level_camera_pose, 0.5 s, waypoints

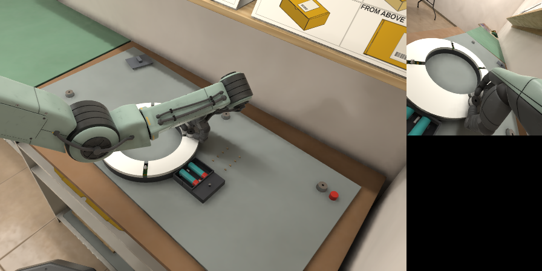R -2 702 682, 0 100 0, -72 0 70, 15, tips 22 32 129, 23 80 131, 8 52 89, -14 48 80. Base. Camera 1510, 4 72 69, 100 -5 0
R500676420500600500428500570015t500500500i500500500m500500500r500500500 B500500500

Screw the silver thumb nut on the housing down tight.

R499675421500600500404500529016
